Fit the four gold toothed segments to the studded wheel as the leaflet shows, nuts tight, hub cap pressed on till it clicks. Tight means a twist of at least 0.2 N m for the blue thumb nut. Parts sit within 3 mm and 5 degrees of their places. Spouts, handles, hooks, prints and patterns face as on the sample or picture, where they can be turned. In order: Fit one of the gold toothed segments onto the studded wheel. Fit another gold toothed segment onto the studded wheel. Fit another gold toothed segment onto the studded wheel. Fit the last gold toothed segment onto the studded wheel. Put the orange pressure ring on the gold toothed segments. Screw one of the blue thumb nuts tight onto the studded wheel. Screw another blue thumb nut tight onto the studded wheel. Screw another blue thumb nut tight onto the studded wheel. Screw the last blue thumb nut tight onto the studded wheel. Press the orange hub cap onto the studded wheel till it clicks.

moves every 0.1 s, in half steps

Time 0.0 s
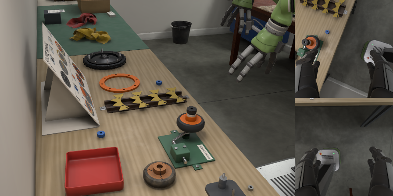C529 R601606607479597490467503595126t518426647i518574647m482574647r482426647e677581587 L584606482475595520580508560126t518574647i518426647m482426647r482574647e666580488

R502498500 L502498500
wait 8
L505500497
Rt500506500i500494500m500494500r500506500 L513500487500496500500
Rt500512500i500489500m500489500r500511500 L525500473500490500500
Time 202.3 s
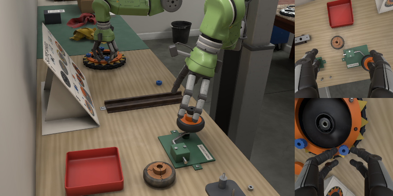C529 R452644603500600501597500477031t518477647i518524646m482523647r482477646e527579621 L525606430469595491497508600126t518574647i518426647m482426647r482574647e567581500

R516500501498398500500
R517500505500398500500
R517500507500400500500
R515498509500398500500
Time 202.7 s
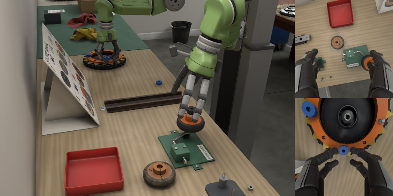C529 R456644603500600500586500551031t518477647i518524646m482523647r482477646e530578622 L525606430469595491497508600126t518574647i518426647m482426647r482574647e567581500

R512498512500398500500
R512500514500398500500
R510500516500398500500
R505500517500400500500
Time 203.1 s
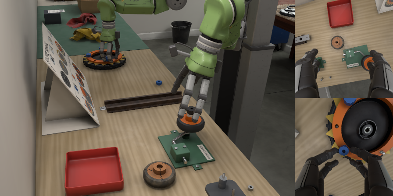C529 R458644606500600500527500596031t518477647i518524646m482523647r482477646e533577623 L525606430469595491497508600126t518574647i518426647m482426647r482574647e567581500

R503500517500398500500t500505500i500495500m500495500r500505500
R501498516500398500500
R500498514500418500500t500505500m500495500
R499500508500458500500t500504500i500495500m500495500r500504500
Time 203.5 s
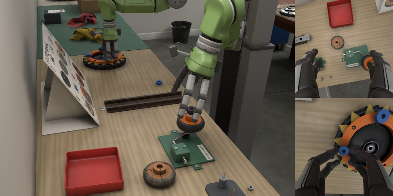C529 R457644609500600500463500593023t518481647i518520647m482519647r482481646e533575623 L525606430469595491497508600126t518574647i518426647m482426647r482574647e567581500

Rt500509497i500488496m500488496r500511496
R502500502t500517492i500475489m500476489r500523490
R502500502500500500500t500522489i500469484m500472484r500528485
Rt500519491i500473487m500483491r500517491
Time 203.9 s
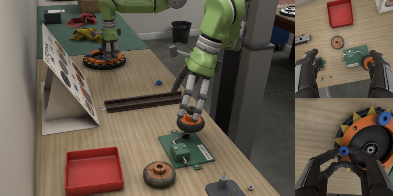C529 R457645609500600500461500592019t518483646i518518646m482505641r482494641e533575623 L525606430469595491497508600126t518574647i518426647m482426647r482574647e567581500

R502498500500520500500t500518493i500474489m500488495r500512495
R503498492500562500500i500475489m500489495
R502498488500596500500i500476490m500489495r500511495
R500498486500606500500t500516494i500477491m500491496r500509496
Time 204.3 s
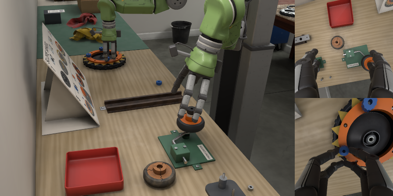C529 R458645606500600501511499599019t518483647i518518646m482505642r482494642e533576623 L525606430469595491497508600126t518574647i518426647m482426647r482574647e567581500

R498498488500608502500t500514494i500480492m500494497r500507497
R494498487500608502500t500512496i500483494m500496499r500504499
R492500488500608500500t500511496i500485495m500498499r500502499
R489498492500608500500t500509497i500487496m500499500r500501500
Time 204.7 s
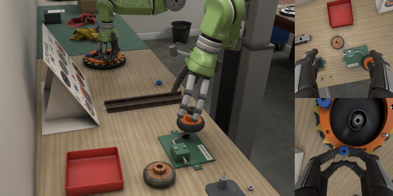C529 R456645603500600501579499561020t518483647i518519647m482506643r482493643e531578622 L525606430469595491497508600126t518574647i518426647m482426647r482574647e567581500

R489498494500608500500t500508497i500489496m500501500r500499500
R486500498500606502500t500507498i500491497m500502501r500497501
R486500500500608502500t500506498i500492497m500503501r500496501
R486498502500608500500i500492498m500503501
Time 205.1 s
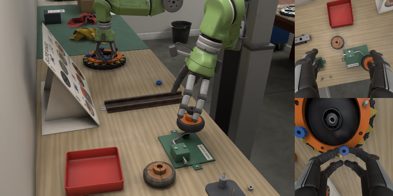C529 R452645603500600501599500485021t518482647i518519647m482508644r482490644e528579621 L525606430469595491497508600126t518574647i518426647m482426647r482574647e567581501

R487500506500608500500r500498501
R488500510500608500500t500508497i500490497m500499500r500501500
R490500512500606502500t500509497i500488496m500497499r500504499
R492500513500608502500i500487496
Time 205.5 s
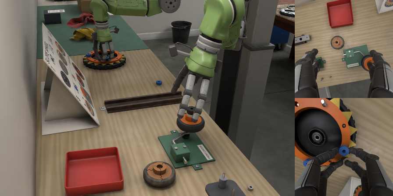C529 R450645605500600501558501418020t518482647i518519647m482508644r482491644e525580621 L525606430469595491497508600126t518574647i518426647m482426647r482574647e567581501

R493498515500608500500i500488496r500502499
R497498518500608500500t500508497i500490497m500501500r500499500
R499500518500608502500t500507498i500492498m500503501r500497501
R503500517500608502500t500506498i500494498m500504501r500496501
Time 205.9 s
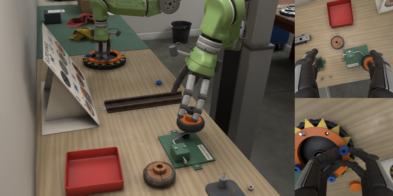C529 R449645608500600500480500402021t518482647i518519647m482509644r482491644e525581622 L525606430469595491497508600126t518574647i518426647m482426647r482574647e567581501

R508498515500606500500t500505498
R510500516500608500500t500506498
R510500514500608500500t501508497i500490497m500498500r500502500
R514500511500606500500t501511496i500486495m500493498r500507498
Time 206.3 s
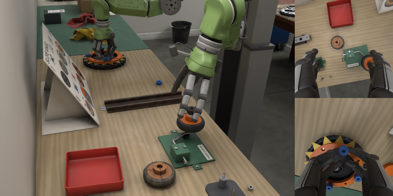C529 R451645611500600500416501446021t518482647i518519647m482510644r482489644e527583623 L525606430469595491497508600126t518574647i518426647m482426647r482574647e567581500

R515500509500608502500t500513495i500484494m500491497r500509497
R517500505500608502500t500512496i500485495m500494498r500506498
R516498503500592500500t500506498i500492498m500499500r500501500
R510500502500560500500t500501500i500499500m500502501r500498501
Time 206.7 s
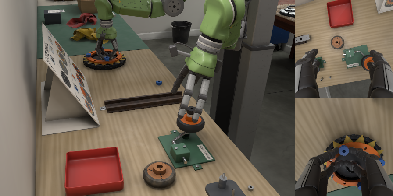C529 R454645611500600500401500515021t518482647i518519647m482507643r482493644e530584623 L525606430469595491497508600126t518574647i518426647m482426647r482574647e567581500

R506500501500532500500t500499500i500501500m500503501r500497501
Rt500498500i500502500m500504500r500496500
Rt500498500i500502500m500504500r500496500
Rt500497500i500502500m500504500r500496500
